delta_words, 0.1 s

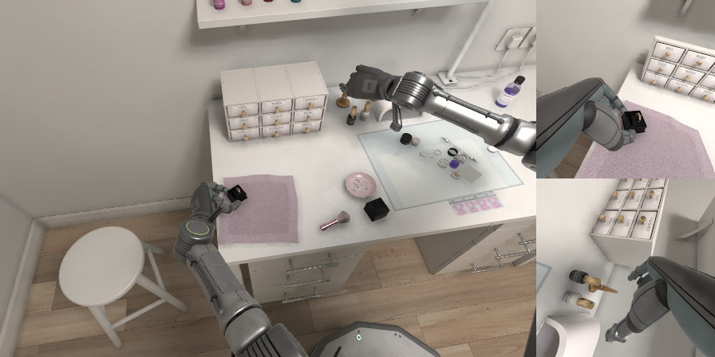R 293 681 798, 27 58 77, -96 7 28, 77, tips 19 -8 148, 18 122 148, 8 51 88, -12 48 79, -26 47 71. L -111 786 466, 54 71 46, 64 1 -77, 20, tips 16 -30 148, 17 -82 149, 8 -54 74, -12 -51 67, -26 -50 60. Camera 818, -1 83 56, 100 1 0

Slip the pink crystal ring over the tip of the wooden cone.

R right 0 open 7t499494499i500502500m500500500r500500500l500500500 L right 0 close 15t503473492i504525493m500501501r500500500l500500500
